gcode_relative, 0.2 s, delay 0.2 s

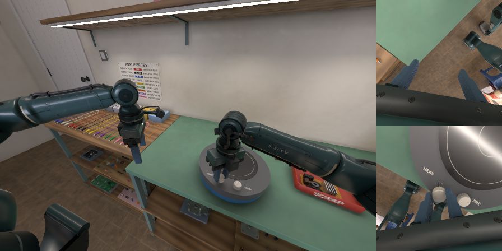R 422 26 105, 0 1 -100, 67 -74 -1, 26. L 369 309 176, -1 0 -100, -87 -50 0, 80. Base. Camera 113 31 481, 80 30 -51, 35 -94 0

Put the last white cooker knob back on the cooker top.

T1 G91 G1 X-0.3 Y0.3 Z-0.3 A0.0 B0.0 C0.0 S1.8
